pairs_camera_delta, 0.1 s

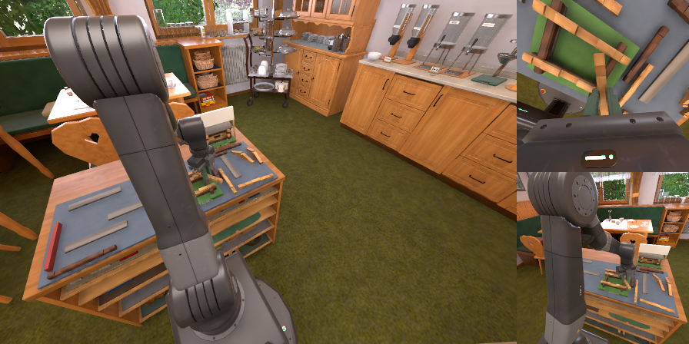R -216 14 761, 1 72 70, 39 -64 66, 15. Base. Camera 1402, 0 -72 -70

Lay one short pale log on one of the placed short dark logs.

position x=-30 y=+4 z=-12 rotation rx=+0.0 ry=+6.4 rz=+6.6 grip=-6 | base forward=+0 left=+0 turn_left=+0.0
